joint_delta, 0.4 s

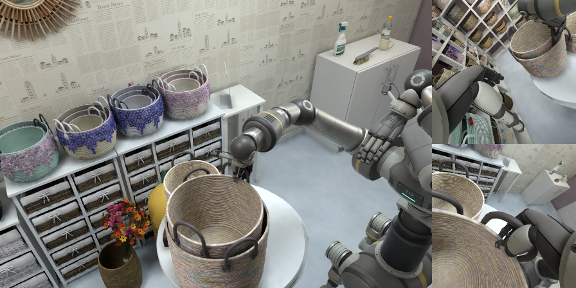R joints -27 146 50 64 107 -114 155, 676 -361 1151, 21 1 -98, -73 -66 -17, 1, tips 14 32 103, 17 46 105, 2 44 104, -11 38 101, -23 41 91. L joints 161 10 -66 93 103 -115 88, 429 -63 1352, 0 0 -100, -100 0 0, 81, tips 13 10 103, 18 -89 104, 3 -90 105, -11 -90 102, -24 -88 86. Torso joints 170. Camera 1154 306 1935, -41 -67 -61, -84 54 -3

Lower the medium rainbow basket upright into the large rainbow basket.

R500491501515501512511499t500525488i499477487m501494497r502494497l500500500 L499501500501500500500500
